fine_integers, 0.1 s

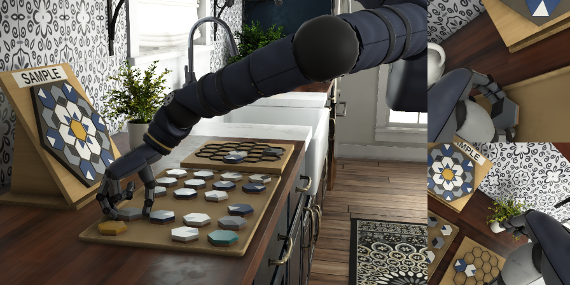R 440 35 1329, 0 0 -100, 100 0 0, 96, tips 15 -12 123, 21 106 124, 4 106 125, -13 107 122, -28 104 102. L 591 415 934, 0 0 -100, -93 -36 0, 43, tips 15 -16 125, 24 -74 126, 6 -74 126, -10 -40 66, -21 -39 59. Camera 148 1341 1283, 28 -94 -21, -96 -28 0
43954,3479,132883,-22205,-22207,0,9600,1494,-1202,12307,2111,10563,12425,395,10632,12533,-1254,10667,12163,-2815,10435,10223,59072,41531,93446,-25838,17812,57,4337,1478,-1585,12464,2396,-7421,12582,641,-7425,12573,-1010,-3987,6605,-2112,-3935,5929

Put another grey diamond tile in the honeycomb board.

43946,3482,132886,-22201,-22213,1,9600,1492,-1200,12307,2112,10562,12425,393,10631,12533,-1256,10666,12164,-2816,10434,10224,58991,41519,94122,-25842,17810,55,2765,1578,-2585,12364,2296,-7121,12482,641,-7225,12473,-1010,-4087,6405,-2112,-3935,5729
